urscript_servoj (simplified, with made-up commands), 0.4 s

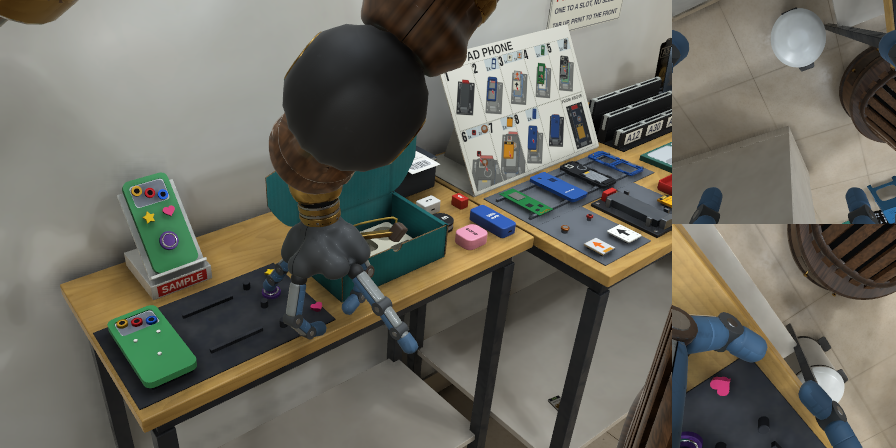R joints -69 52 132 98 133 70 48, 415 -209 874, -14 3 -99, 21 98 0, 45, tips 0 -33 163, 146 0 158, 0 32 163, -148 -1 156. L joints 43 53 -80 84 52 -95 126, 730 242 1122, 0 0 -100, 0 -100 0, 195, tips 0 110 179, 110 0 179, 0 -110 179, -110 0 179. Torso joints 684. Camera 3 489 1552, 43 -73 -52, -86 -50 0
right: servoj([-1.2023, 0.9130, 2.3076, 1.7066, 2.3241, 1.2138, 0.8437])
right: rq_move(196)
right: set_thumb([0.000, -0.033, 0.163])
right: set_index([0.146, 0.000, 0.158])
right: set_middle([0.000, 0.032, 0.163])
right: set_ring([-0.148, -0.001, 0.156])
left: servoj([0.7517, 0.9299, -1.3965, 1.4722, 0.9116, -1.6497, 2.2065])
left: rq_move(0)
left: set_thumb([0.000, 0.110, 0.179])
left: set_index([0.110, 0.000, 0.179])
left: set_middle([0.000, -0.110, 0.179])
left: set_ring([-0.110, 0.000, 0.179])
set_torso([0.684])

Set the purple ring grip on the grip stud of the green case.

right: servoj([-1.1955, 0.9236, 2.2740, 1.6580, 2.2806, 1.2102, 0.9042])
right: set_thumb([0.000, -0.032, 0.162])
right: set_index([0.147, 0.000, 0.157])
right: set_middle([0.000, 0.032, 0.162])
right: set_ring([-0.145, 0.000, 0.159])
left: servoj([0.7518, 0.9302, -1.3965, 1.4733, 0.9117, -1.6505, 2.2073])
